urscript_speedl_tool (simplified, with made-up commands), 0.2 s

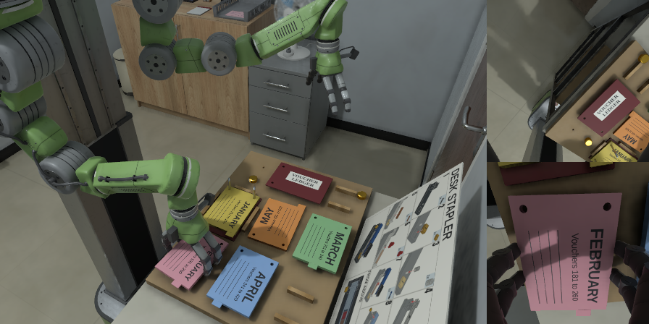R -139 715 510, 0 100 -1, 83 0 -56, 100, tips 18 -59 147, 18 57 147, -18 57 147, -18 -59 147. L 232 545 926, 9 99 -6, 20 -8 -98, 126, tips 18 102 127, 18 -102 128, -18 -102 128, -18 102 128. Base. Camera 1619, -2 64 76, 100 3 0

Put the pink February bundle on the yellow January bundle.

right: speedl(in_tool([-0.003, 0.002, -0.040, 0.00, 0.00, 0.00]), a=5)
right: rq_move(84)
right: set_thumb([0.000, 0.000, 0.000])
right: set_index([0.000, 0.000, 0.000])
right: set_middle([0.000, 0.000, 0.000])
right: set_ring([0.000, 0.000, 0.000])
left: speedl(in_tool([0.000, 0.000, 0.000, 0.00, 0.00, 0.00]), a=5)
left: rq_move(0)
left: set_thumb([0.000, 0.000, 0.000])
left: set_index([0.000, 0.000, 0.000])
left: set_middle([0.000, 0.000, 0.000])
left: set_ring([0.000, 0.000, 0.000])
set_base([0.000, 0.000, 0.00])
